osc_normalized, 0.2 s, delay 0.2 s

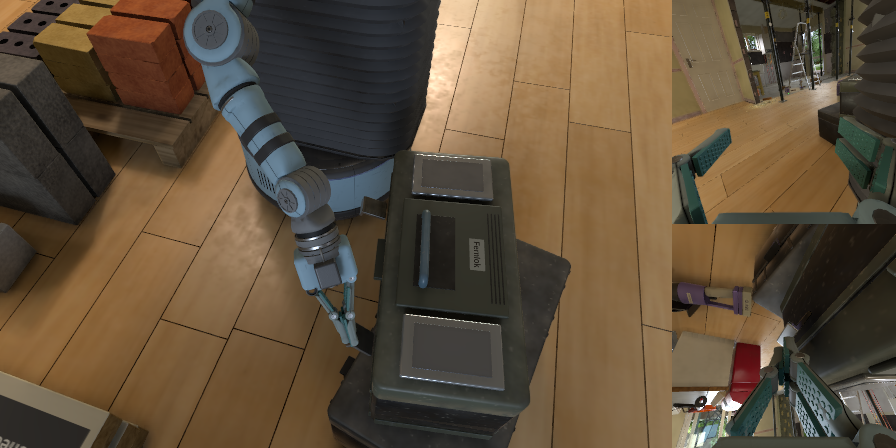R 297 -669 428, 43 -47 -78, 83 55 12, 0. L 251 290 498, 80 -59 -7, -60 -79 -16, 120. Camera 398 -924 1112, -22 53 -82, 94 33 -4

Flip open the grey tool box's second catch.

[-0.029, -0.001, -0.055, 0.028, -0.028, -0.052, 1.00, 0.000, 0.000, 0.000, 0.000, 0.000, 0.000, -1.00]
